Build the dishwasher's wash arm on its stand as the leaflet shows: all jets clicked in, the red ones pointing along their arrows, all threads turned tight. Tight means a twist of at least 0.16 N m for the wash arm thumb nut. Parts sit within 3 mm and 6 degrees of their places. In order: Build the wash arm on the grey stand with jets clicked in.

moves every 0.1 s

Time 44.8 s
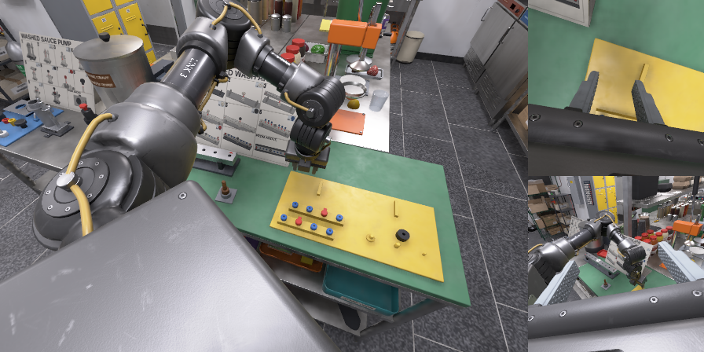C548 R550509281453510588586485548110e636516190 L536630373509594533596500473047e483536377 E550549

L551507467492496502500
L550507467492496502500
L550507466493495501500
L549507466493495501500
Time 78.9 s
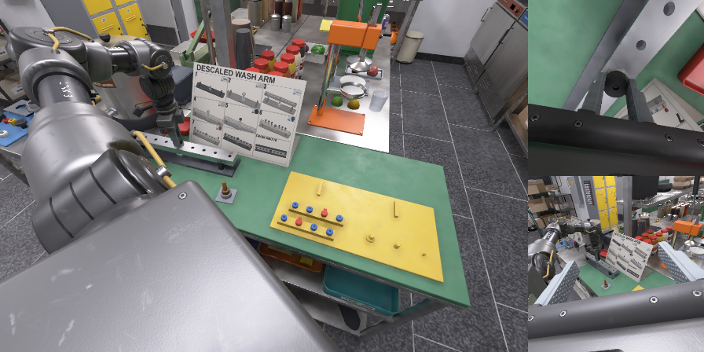C548 R550509281453511588586485548110e636517190 L424635414500600500503500600029e405543360 E550549

L501500499500558500500
L501500499500559500500e500501500
L501500499499558500500
L501500499499559500500
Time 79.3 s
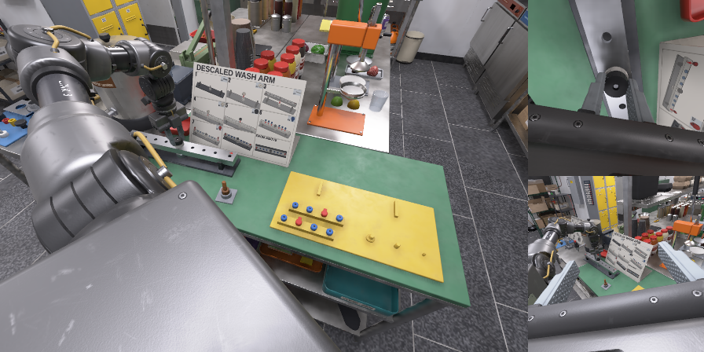C548 R550509281453511588586485548110e636517190 L424635414500600500575500567029e406542360 E550549

L501500499500559500500
L501500499500558500500
L501500499500558500500
L501500499500558500500
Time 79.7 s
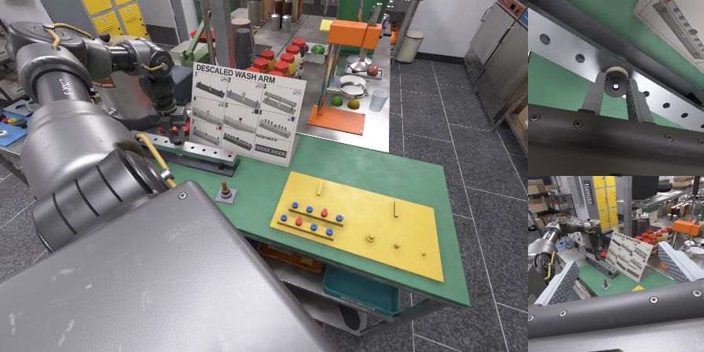C548 R550509281453511588586485548110e636517190 L424635414500600500600500491029e406541360 E550549

L500500499500558500500
L500500499500558500500
L500500499500558500500
L500500499500559500500
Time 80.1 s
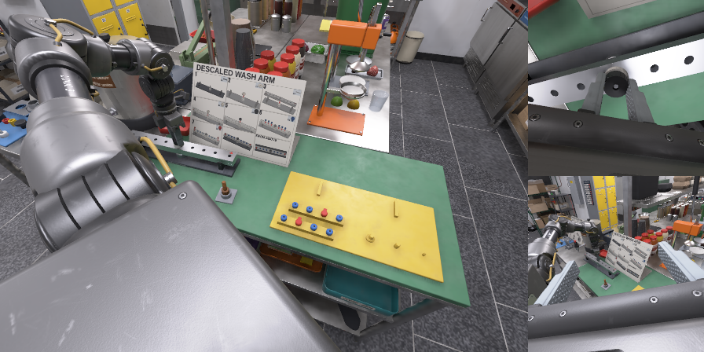C548 R550509281453510588586485548110e636517190 L424635414500600500562500421029e407539361 E550549

L500500499500558500500e502496501
L500500499500558500500
L500500499500558500500
L500500499500547500500
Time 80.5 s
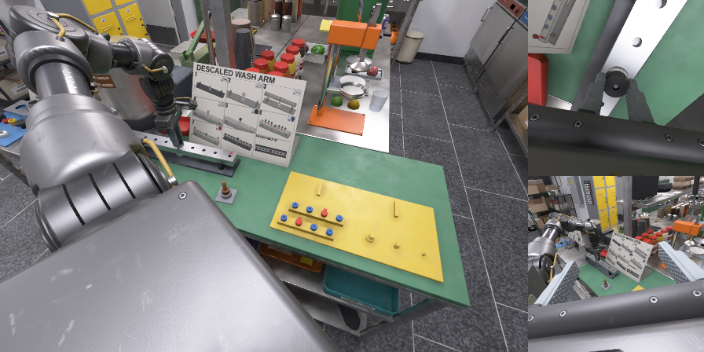C548 R550509281453510588586485548110e636517190 L424635414500600500485500401029e408536361 E550549

L500500499500524500500
L500500499500507500500
hold
hold
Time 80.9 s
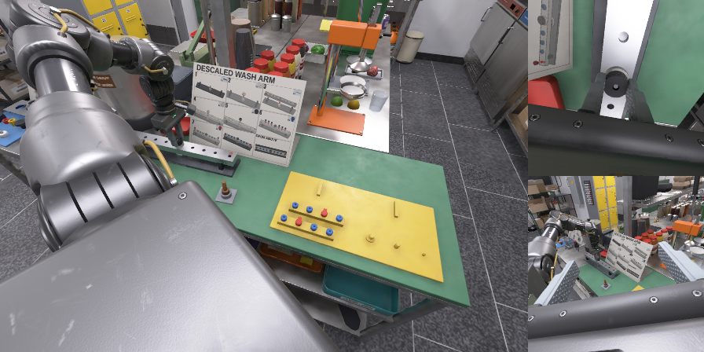C548 R550509281453511588586485548110e636517190 L424635414500600500464500407029e409535361 E550549

L500500499500500500512
hold
hold
hold
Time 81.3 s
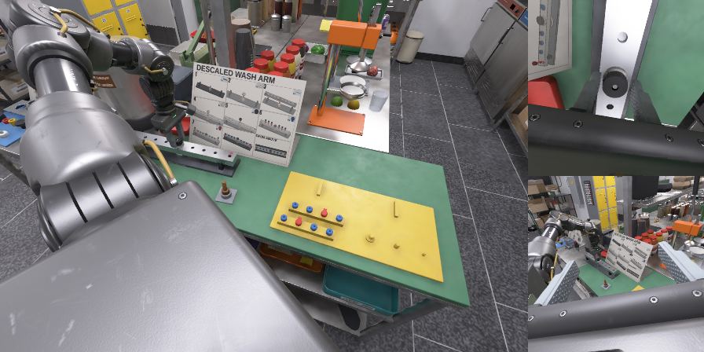C548 R550509281453510588586485548110e636517190 L424635413500600500464500407041e409535362 E550549

L500500501500488500500
L500500501500468500500
L500500500500452500500
L500499500500446500500
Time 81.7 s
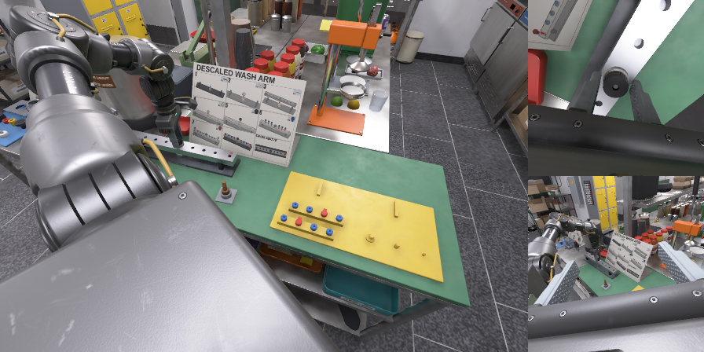C548 R550509281453511588586485548110e636517190 L424635414500600500510500401041e408537361 E550549

L500499500500445500500
L500500500500445500500
L500500499500444500500
L500500499500444500500
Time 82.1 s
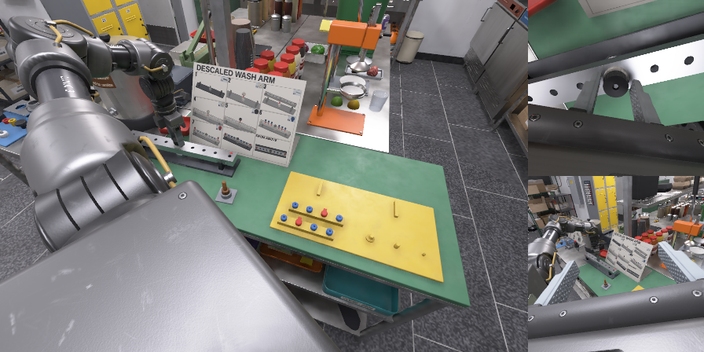C548 R550509281453510588586485548110e636517190 L424635414500600500577500436041e406540361 E550549

L500500500500445500500
L500500500500446500500
L500500500500445500500
L500500499500445500500
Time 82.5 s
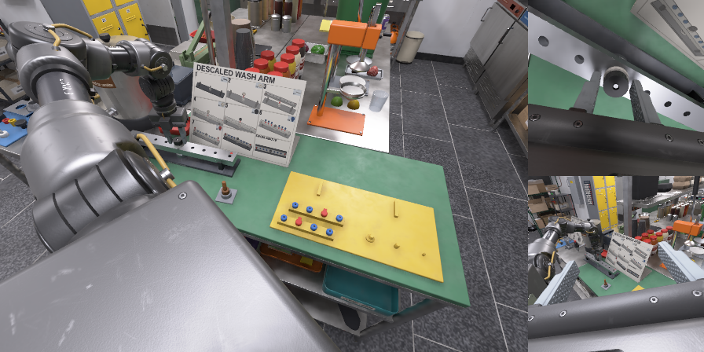C548 R550509281453510588586485548110e636517190 L424635414500600500600500508041e406541360 E550549

L500499500500445500500
L500499500500446500500
L500500500500446500500
L500500499500446500500
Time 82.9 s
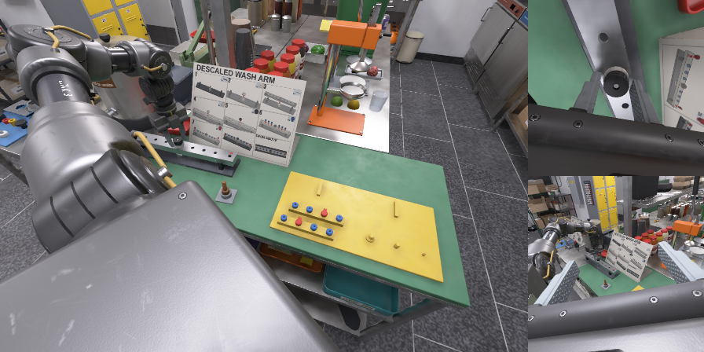C548 R550509281453510588586485548110e636517190 L424635414500600501567499575041e405542360 E550549

L501500500500456500500
L500500500499476500500
hold
L500500500500500500500
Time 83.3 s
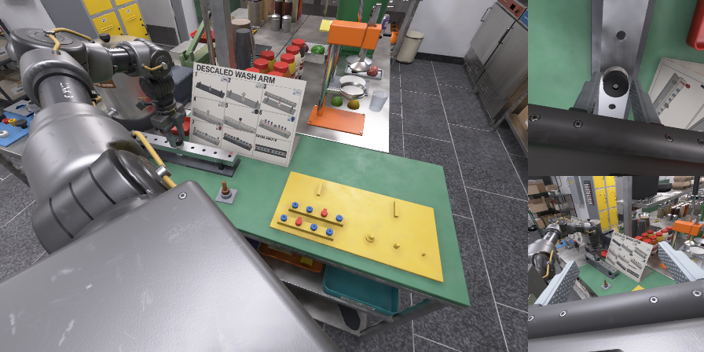C548 R550509281453510588586485548110e636517190 L424635414500600500541500591041e405543360 E550549

hold
L500499499
hold
hold
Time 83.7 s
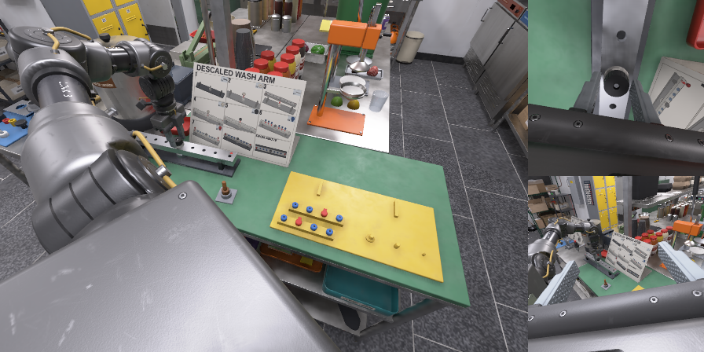C548 R550509281453510588586485548110e636517190 L424635414500600500541500591041e405543360 E550549

L500500500500500500460
hold
hold
hold
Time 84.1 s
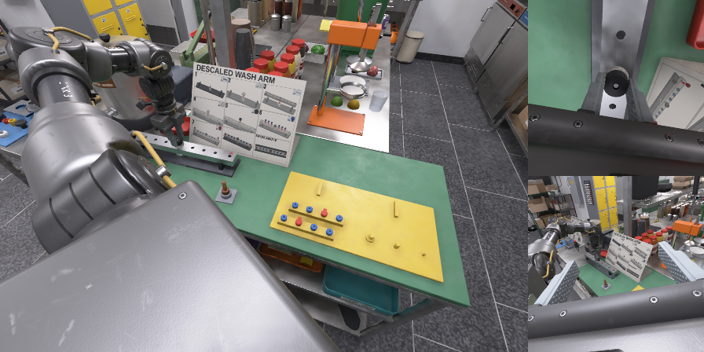C548 R550509281453510588586485548110e636517190 L424635414500600500541500591029e405543360 E550549

L500500500500503500500
L500500500500520500500
L500500500500538500500
L500500500500549500500
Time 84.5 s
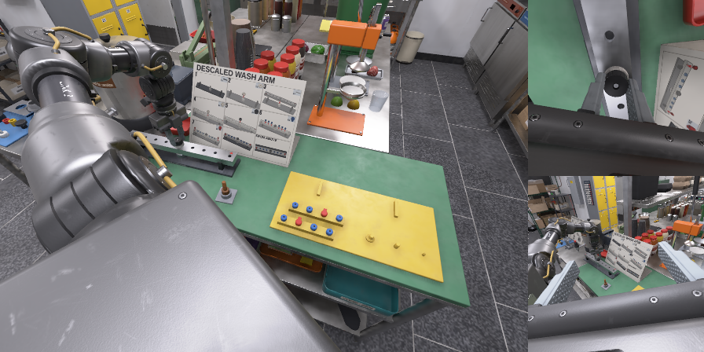C548 R550509281453510588586485548110e636517190 L424635414500600500563500577029e405543360 E550549

L500500500500551500500
L500500500500552500500
L500500500500551500500
L500500500500551500500
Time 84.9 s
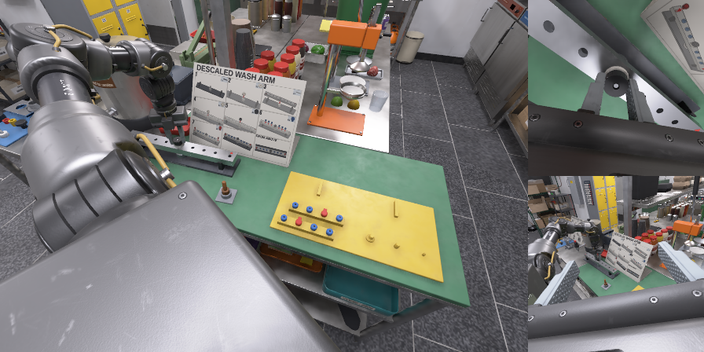C548 R550509281453510588586485548110e636517190 L424635414500600500600500508029e406542360 E550549

L500500500500551500500
L500500500500551500500
L500500500500552500500
L501500500500552500500e500499500
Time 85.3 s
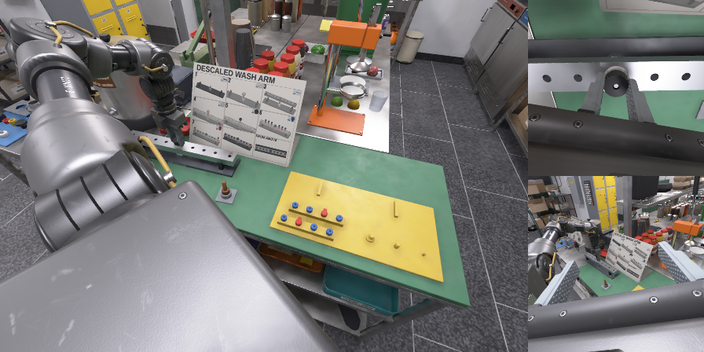C548 R550509281453510588586485548110e636517190 L424635414500600500585500448029e406540361 E550549

L501500500500551500500
L501500500500552500500
L501500500500548500500
L501500499500533500500
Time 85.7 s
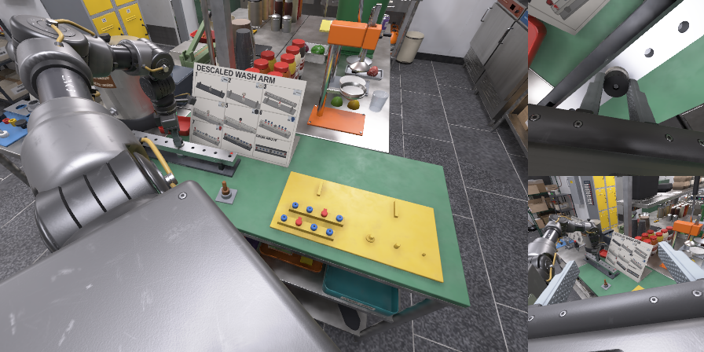C548 R550510281453510588586485548110e636517190 L424635414500600500527500404031e407539361 E550549

hold
L500500499
hold
hold
L500500499500511500500
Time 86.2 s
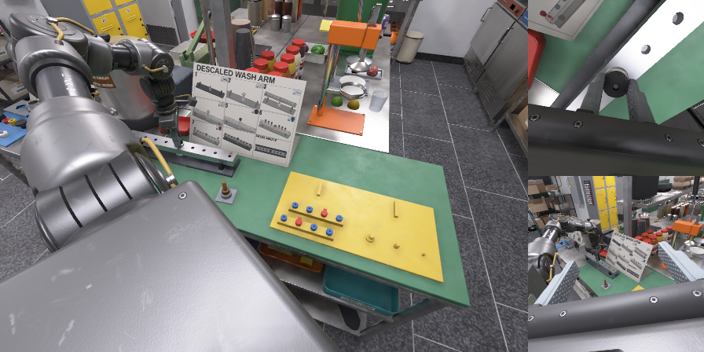C548 R550510281453510588586485548110e636517190 L424635414500600500521500402031e407539361 E550549

L500500499500519500500
L500500499500516500500
hold
hold
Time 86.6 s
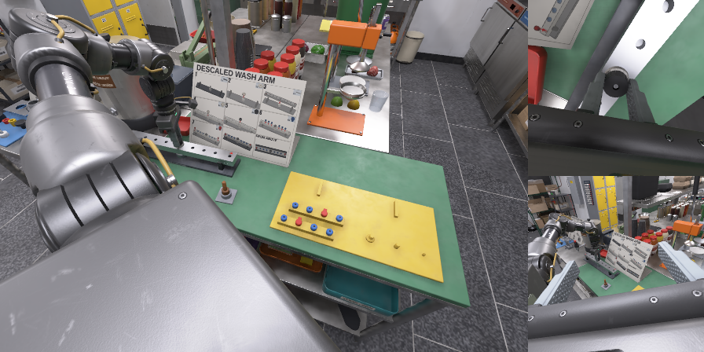C548 R550510281453511588586485548110e636517190 L424635414500600500504500400030e407537361 E550549

L501500499500501500513
hold
hold
hold
L500498500
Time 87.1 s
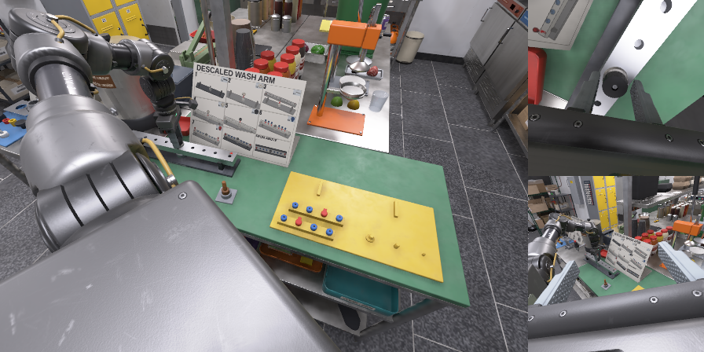C548 R550509281453510588586485548110e636517190 L424635414500600500503500400043e407537361 E550549

L501491500
L506483498500500499500
L522482492500501496500
L540487485500501493500
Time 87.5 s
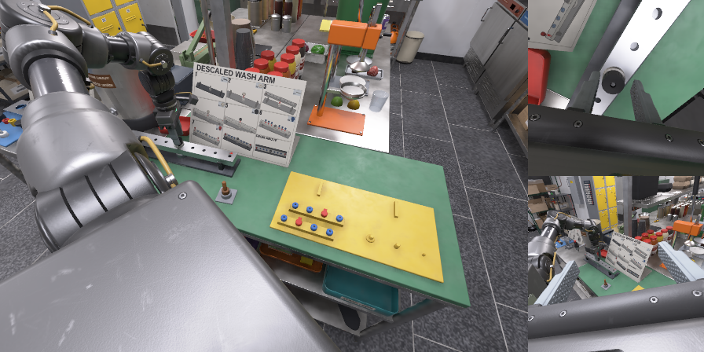C548 R550509281453511588586485548110e636517190 L426631413501600500503500400043e407533360 E550549

L553494480500501491500
L558498479500502490500
L559500479499502490500
L560499479499502489500
